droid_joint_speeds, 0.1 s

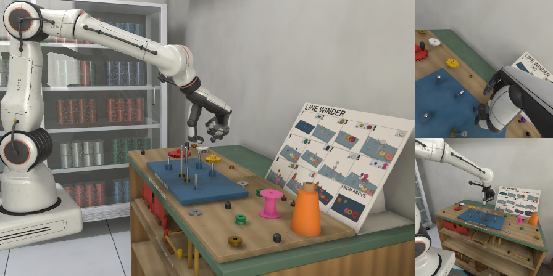R joints 32 -1 110 14 50 -60, 556 -214 135, -2 0 -100, 100 -2 -2, 14, tips 25 42 155, 25 92 157, 9 62 105, -14 58 92, -31 56 82. Torso joints 290. Base. Camera -91 -1173 389, 55 81 -20, 83 -56 2

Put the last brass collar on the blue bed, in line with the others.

[-0.43, 0.37, -0.30, -0.33, -0.39, 0.97, 0.90, 0.000, 0.000, 0.000, 0.000, 0.000, 0.000, 0.000, 0.000, 0.000, 0.000, 0.000, 0.000, 0.000, 0.000, 0.000, 0.000, 0.000, 0.000, 0.00]
